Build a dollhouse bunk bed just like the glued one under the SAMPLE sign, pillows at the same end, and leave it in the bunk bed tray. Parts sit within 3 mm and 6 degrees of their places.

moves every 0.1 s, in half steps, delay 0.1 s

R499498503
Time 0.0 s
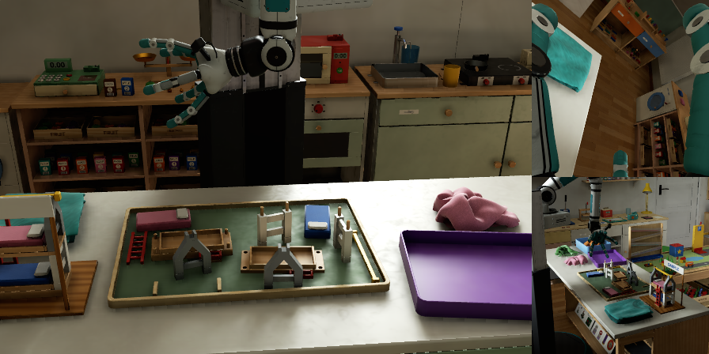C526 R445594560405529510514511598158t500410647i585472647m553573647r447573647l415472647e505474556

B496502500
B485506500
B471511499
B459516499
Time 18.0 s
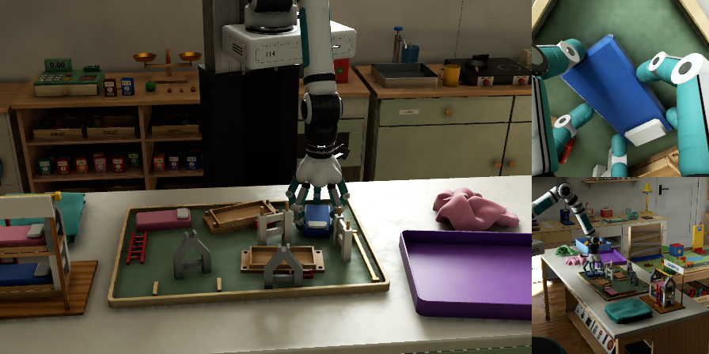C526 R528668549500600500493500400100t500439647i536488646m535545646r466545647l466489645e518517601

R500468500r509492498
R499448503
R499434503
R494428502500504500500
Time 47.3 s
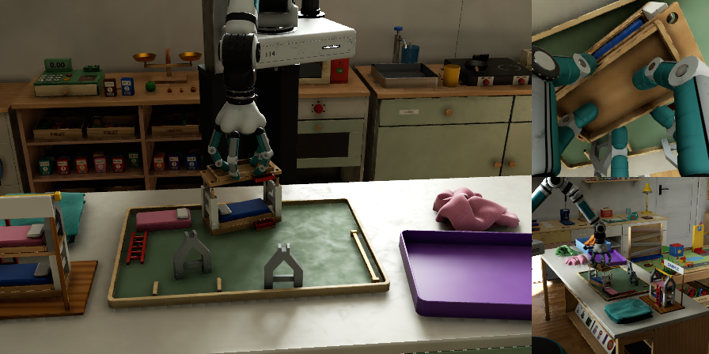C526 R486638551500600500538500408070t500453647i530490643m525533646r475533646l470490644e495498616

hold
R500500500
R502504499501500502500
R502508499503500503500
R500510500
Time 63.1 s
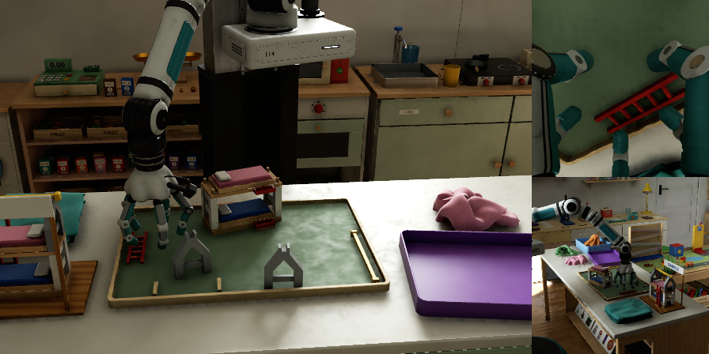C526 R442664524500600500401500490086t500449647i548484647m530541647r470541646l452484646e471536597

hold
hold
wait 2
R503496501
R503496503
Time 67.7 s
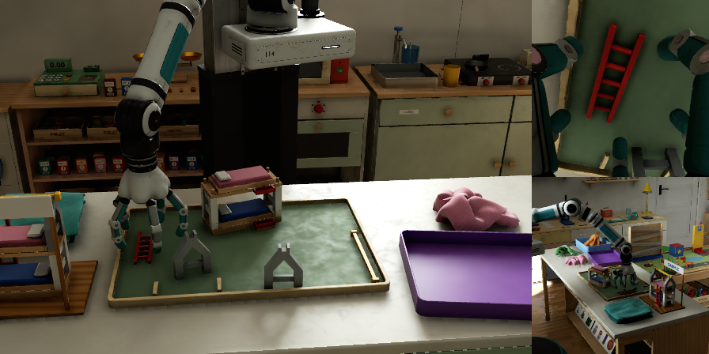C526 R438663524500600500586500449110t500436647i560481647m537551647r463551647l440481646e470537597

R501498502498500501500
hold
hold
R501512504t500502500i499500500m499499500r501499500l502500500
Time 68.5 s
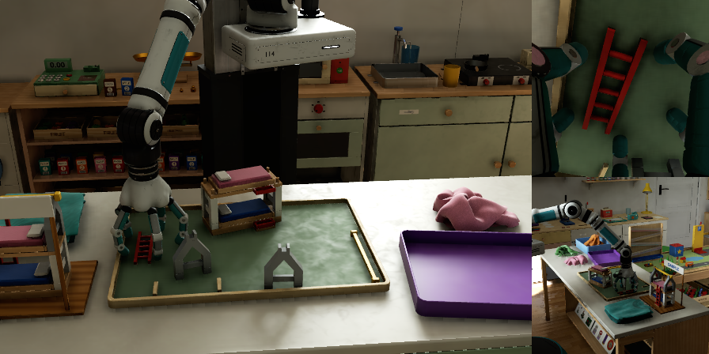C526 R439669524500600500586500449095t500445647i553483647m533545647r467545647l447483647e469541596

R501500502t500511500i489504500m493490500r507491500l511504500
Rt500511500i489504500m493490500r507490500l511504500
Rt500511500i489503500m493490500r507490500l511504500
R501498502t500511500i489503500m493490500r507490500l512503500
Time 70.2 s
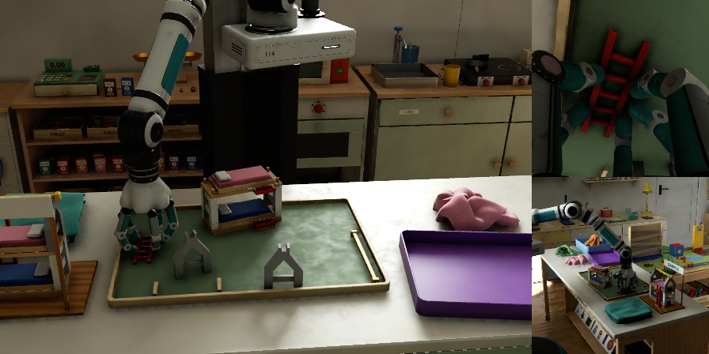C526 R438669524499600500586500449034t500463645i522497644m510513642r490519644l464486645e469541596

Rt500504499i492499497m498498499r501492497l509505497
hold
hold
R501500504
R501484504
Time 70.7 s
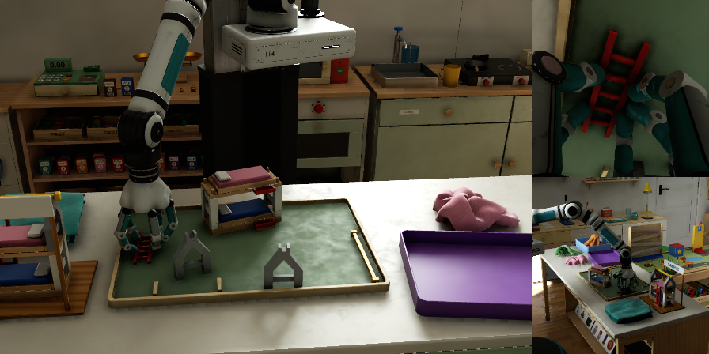C526 R438669524499600500586500449031t500463645i519499643m508512641r493518643l464486645e469541596

R501464502
R500444500
R501436504
R501432504
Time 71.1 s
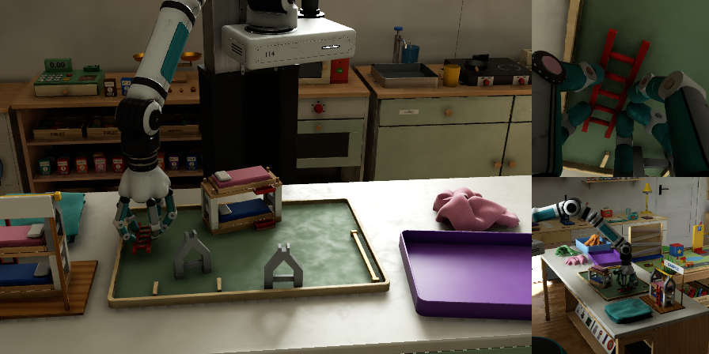C526 R438661524500600499586500449030t500463645i519499643m508512641r493517643l465486645e470536597

R501432502
R503432503502498499500
R506430504
R515428511500494500500
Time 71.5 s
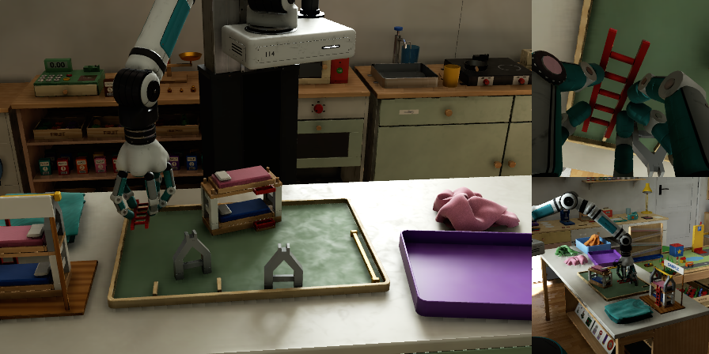C526 R439645524500600500587500450030t500463645i519499643m508512641r493517643l465486645e472524601

R529428519500490500500
R549438532500484500500
R569454544500476500500
R586474555502470499500
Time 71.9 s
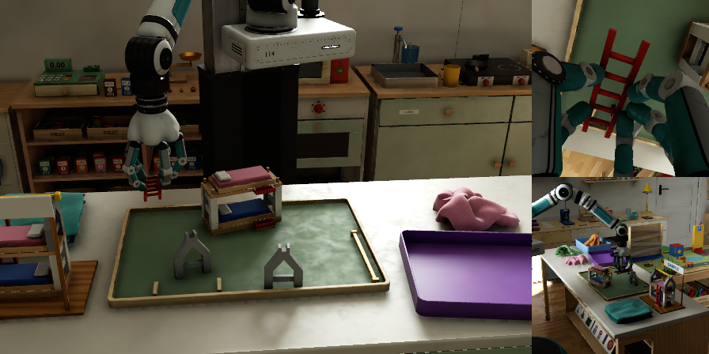C526 R446634529500600499591500458030t500463645i519499643m508512641r493517643l465486645e476514606

R597488561502466499500
R600496564500464500500
R600498564500464500500
R598498565502464499500
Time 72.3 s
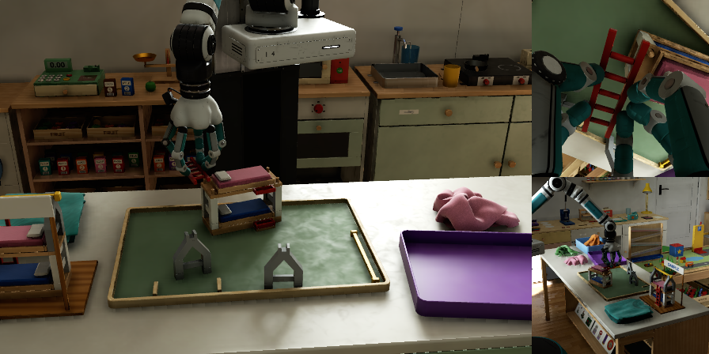C526 R469632543499600499599501486030t500463645i519499643m508512641r493517643l465486645e488499616

R596498564502466499500
R586500557501470497500
R572504547499474498500
R543514528500484500500
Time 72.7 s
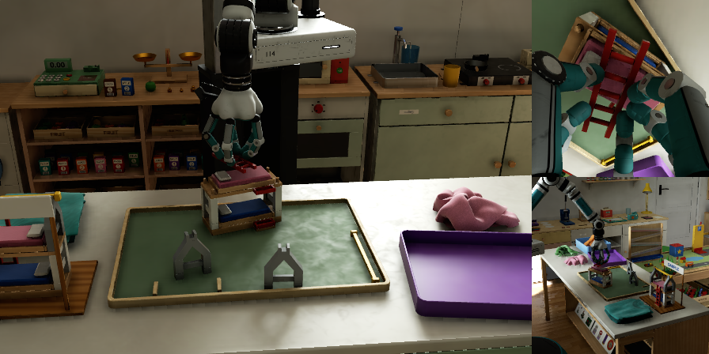C526 R488632555500600499600500509030t500463645i519499643m508512641r493517643l465486645e496493622

R518522512
R501518504
R498504501501500497500
hold
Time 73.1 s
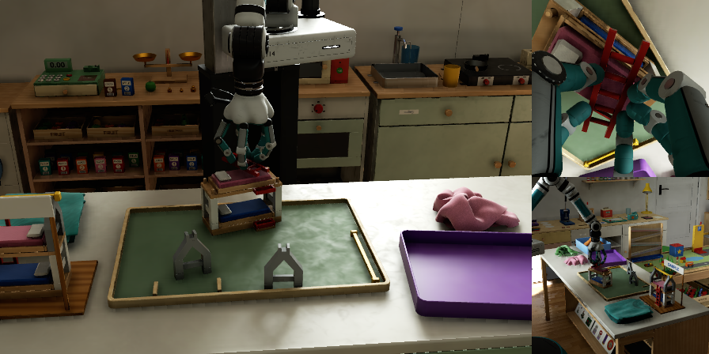C526 R490636557499600500599501511030t500463645i519499643m508512641r493517643l465486645e497494621

R499498503
hold
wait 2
R498500501
hold
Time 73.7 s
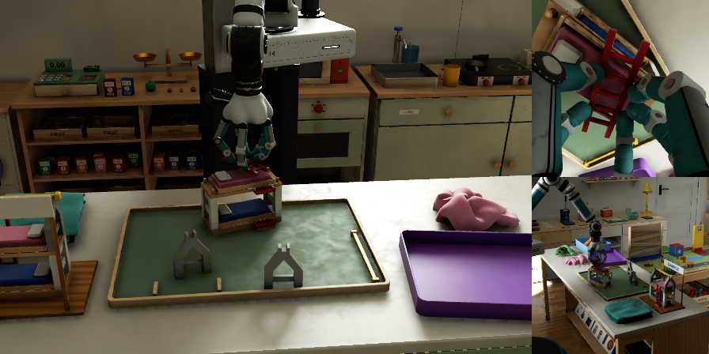C526 R490635557500600500599500511030t500463645i519499643m508512641r493517643l465486645e497494621

hold
hold
R502508506496500506500
R505518507492500512500
R507518506
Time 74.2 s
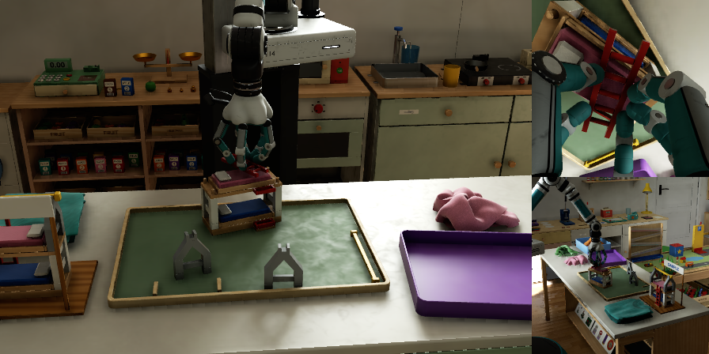C526 R490637557497600498599503511030t500463645i519499643m508512641r493517643l465486645e498494620

R503512503
hold
hold
hold
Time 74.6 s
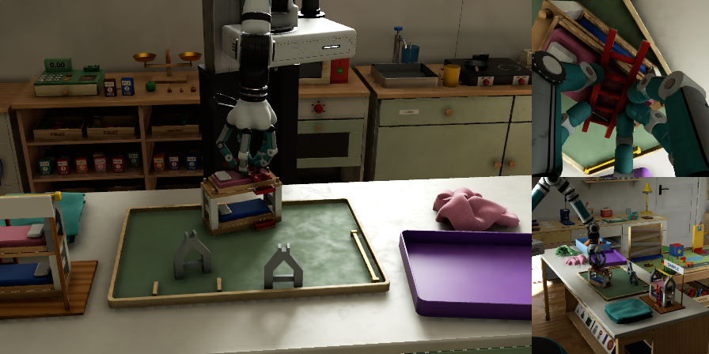C526 R491639557495600497599505511030t500463645i519499643m508512641r493517643l465486645e498495620

Rt500504499i497498499r499496499
Rt500501500i504495501m505507502r494502501l503504499
Rt500493501i518491504m514519505r485515504l494501501
Rt500488502i528488504m520527505r479523504l488499502
Rt500487501i525488502m517522503r480521502l487498501
Ri515493501
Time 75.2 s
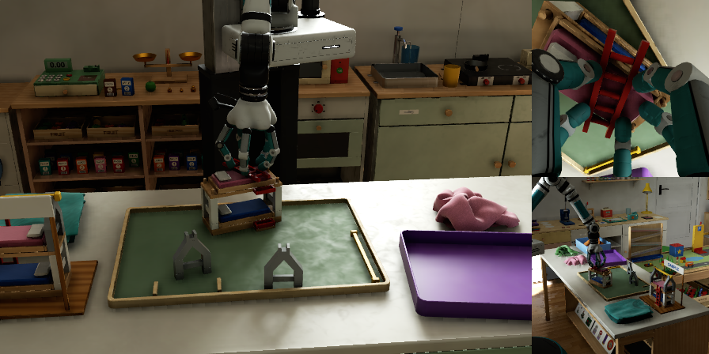C526 R490639557495600497599505511057t500457646i533492646m519527646r482529646l461486646e498495620

Rt500497500m504506500r495505500l496499500
R499496503i502499500r499501500l499500500
R499484503
R501472502
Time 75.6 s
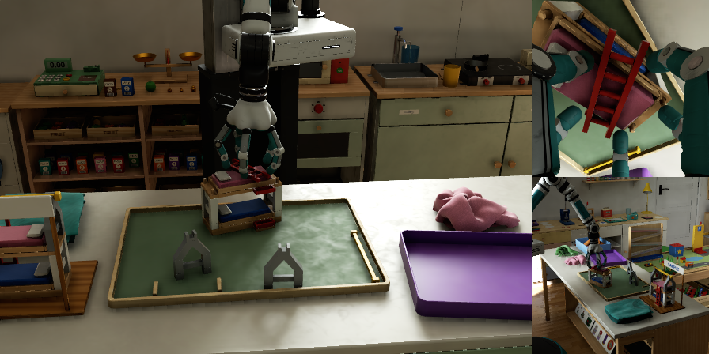C526 R490639557495600497599505511084t500450646i548485647m529540647r470541646l452484647e498494620

R501468502
R501474502
R498484501
R498494501
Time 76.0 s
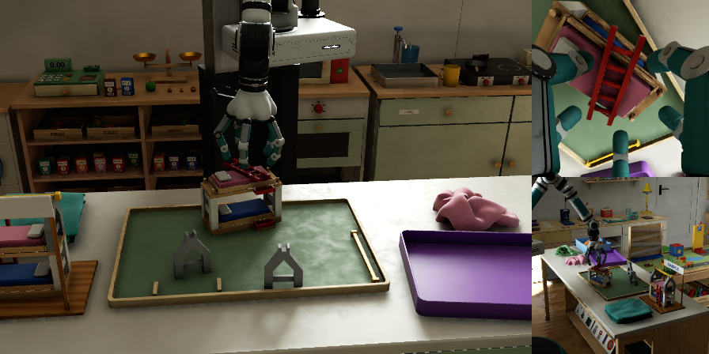C526 R491633558495600497599505511085t500450647i548485647m529540647r470541646l452484647e499491624

hold
hold
R497482503500508496500t500503500i497501500m498497500r502497500l503501500
R494468507505520490500t500507500i493502500m496494500r504494500l507502500
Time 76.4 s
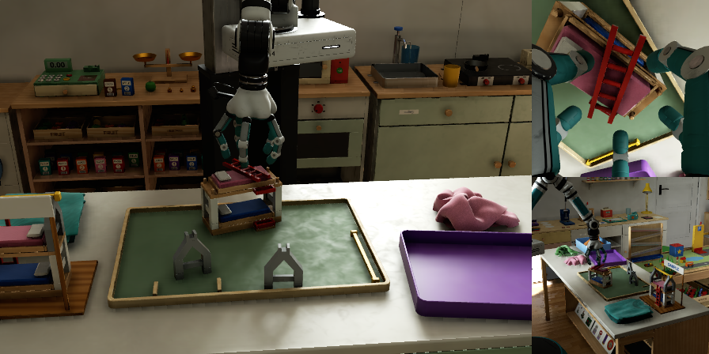C526 R490632558496600497600504509083t500450647i547485647m529540647r471541646l453485647e499491624

R487472510507534480500t500510500i490503500m494492500r506492500l509503500
R482486514511548472500t500505500i495501500m497496500r503495500l505502500
R477494513513554467500t500505500i495501500m497496500r503496500l505502500
R477498513512556465500t500501500i498500500m499499500r501499500l501500500
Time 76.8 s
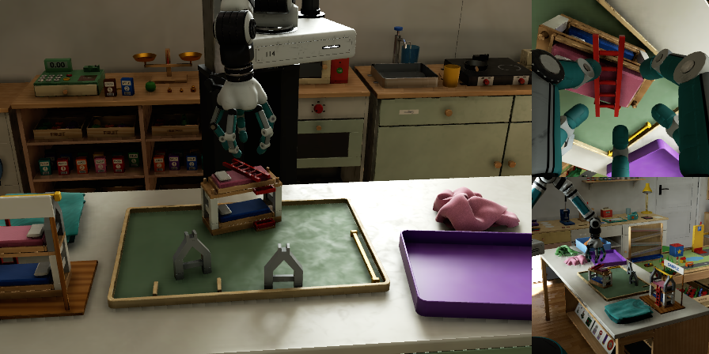C526 R488628560514599503596487477067t500459647i540487647m524533647r476534646l460487647e493491625

R479500517511556461500t500505499i494502499m496494499r503495499l506502499
R481498516510556460500t500501500i499501500m499499500r500499500l501500500
R479500517509556458500t500501500i498501500m499499500r501499500l502500500
R479502517510556455500t500504499i494502498m497495498r503496498l505502498
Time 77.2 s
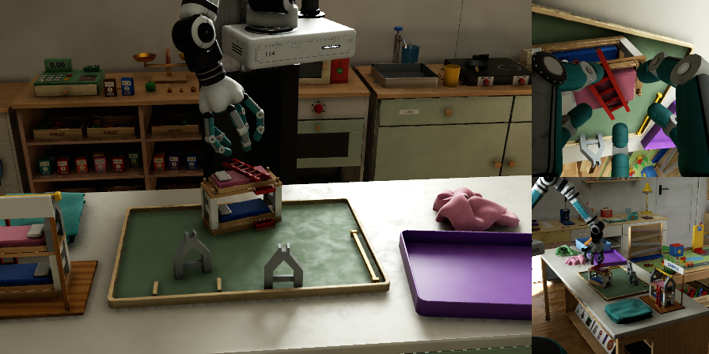C526 R484628563543590499571465439061t500461646i536488646m522531646r477531646l463488646e482494625

R479502519510556453500t500501500i499500500m499499500r501500500l501500500
R481500518508558454500i501500501m501501501r500500501
R482500520505558453500i503499501m502503501
R482502520505558451500
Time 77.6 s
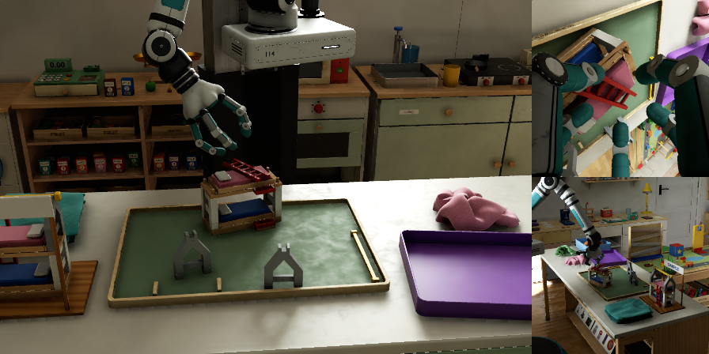C526 R481628565564575483531454417058t500463646i535489646m521530647r478531646l465488646e473497625

R482504520505558451500
R484504519505558451500
R484506519503558452500
R486514518502556454500
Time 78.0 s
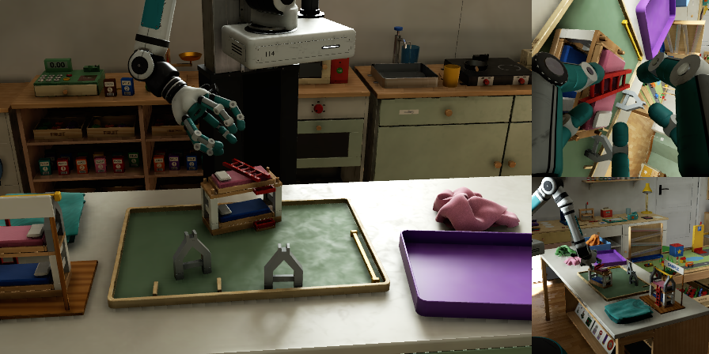C526 R477628568574547451470458414060t500463646i536488646m522531647r478531647l465488646e457505627

R488530518502550461500
R491544514502542467500
R495544510501526480500
R500534504500510494500
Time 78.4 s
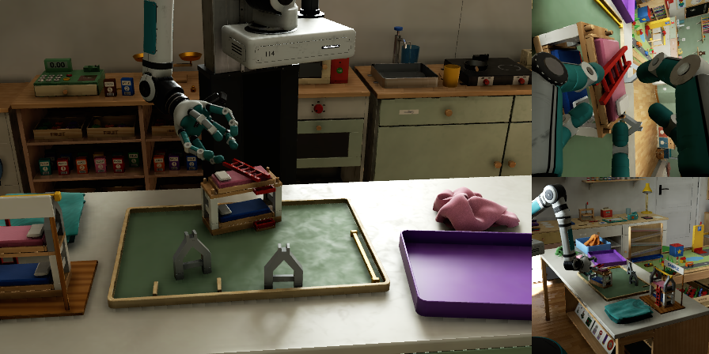C526 R474636571565531431437470428060t500463646i536488646m522531647r478531647l465488646e447516626

R501518502
R503506501500500500500
hold
hold
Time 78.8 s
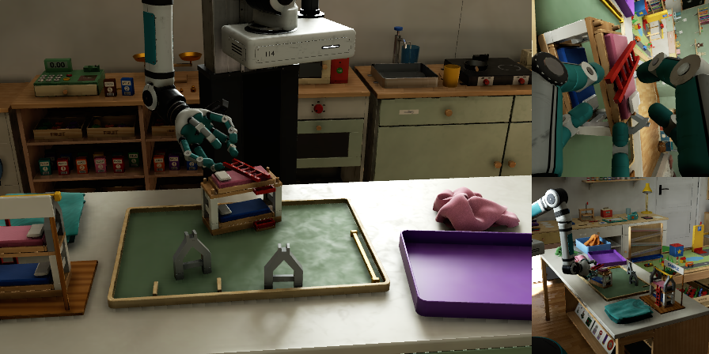C526 R474638570564531430436471429060t500463646i536488646m522531647r478531647l465488646e445519625

hold
hold
R503498501
hold
R503498501
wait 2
R511502489t500501500i499501500m499499500r501498500l501501500
R522508479t500504500i495502500m497496500r503495500l504502500
R525510477t500508500i492503500m495493500r505493500l507503500
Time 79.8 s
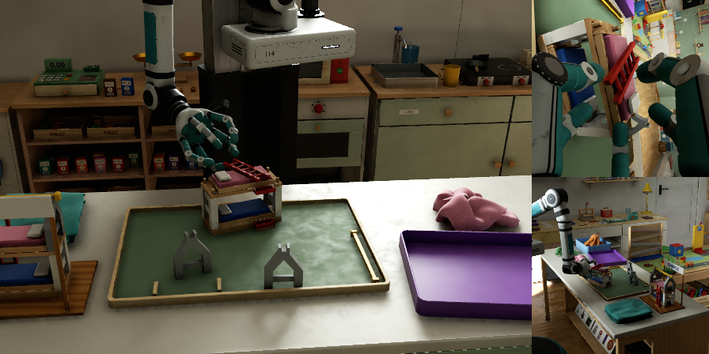C526 R475639570564531430436471429059t500463646i536488646m522531647r478530647l465488646e446519624

R519508482t500510500i490503500m494491500r506491500l510503500
R511502489t500511500i489503500m493491500r507491500l511503500
Rt500511500i489503500m493490500r507490500l511503500
Rt500511500i488504500m493490500r507490499l511504500
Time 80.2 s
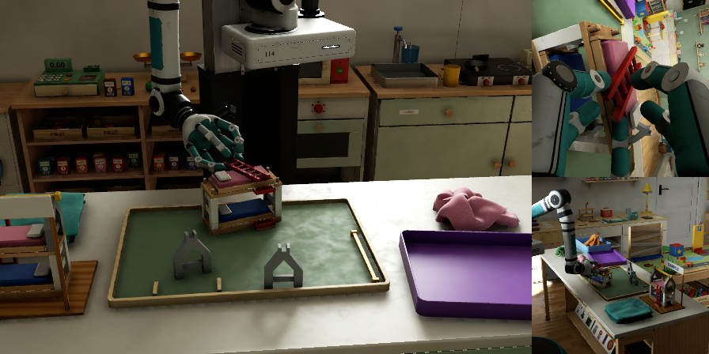C526 R479641565565531430436471429035t500475646i525492647m515521647r485521647l476492647e449520620

Rt500501500r502497499l509503500
Rt500503497i497501497m498498497r504492495l502501498
Rt500506495i496501495m497496495r507488492l504501495
Rt500510494i494502494m496495494r508487492l505502494
